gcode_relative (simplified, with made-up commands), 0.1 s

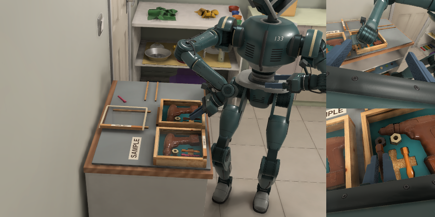R 512 -216 70, 26 -70 -67, -94 -34 0, 10. L 433 97 283, -14 -96 -25, -98 17 -10, 110. Base. Camera 2007 234 1032, -80 -32 -51, -39 92 3

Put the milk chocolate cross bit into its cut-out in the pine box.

T1 G91 G1 X0.4 Y0.4 Z-8.4 A0.0 B0.0 C-0.3 S8.9
